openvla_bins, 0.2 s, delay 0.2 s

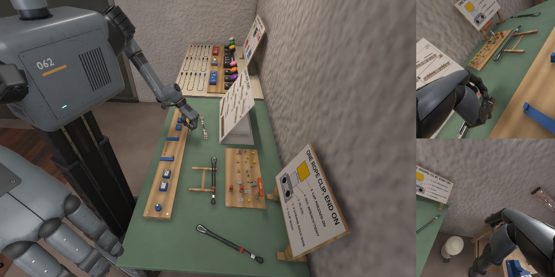R -168 118 255, -2 73 68, 88 33 -34, 96, tips 17 -13 122, 29 106 123, 6 107 125, -18 107 121. L -96 -56 1120, -1 73 68, -89 -31 33, 0, tips 17 -37 108, 24 -52 109, 6 -44 67, -13 -42 60. Base. Camera 794, 2 -73 -68

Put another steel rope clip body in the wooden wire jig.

128 128 128 128 128 128 255 128 128 128 128 128 128 128 128 128 128 128 128 123 125 131 128 129 129 0 128 128 128 128 128 128 128 128 128 128 128 128 128 128 128
